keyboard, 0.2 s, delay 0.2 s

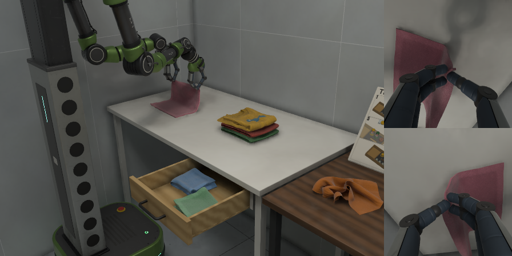R 2 569 1920, 3 100 9, -91 6 -42, 0, tips 0 -5 141, 12 7 144, -12 7 145. L -133 569 2097, 9 100 0, 65 -6 76, 0, tips 0 7 142, 12 -9 145, -12 -8 145. Base. Camera 1479, -2 38 92, 100 5 0

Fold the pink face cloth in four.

R> a17 f4 s11 e1 l1 L> a15 f6 s10 i1 e1 l1
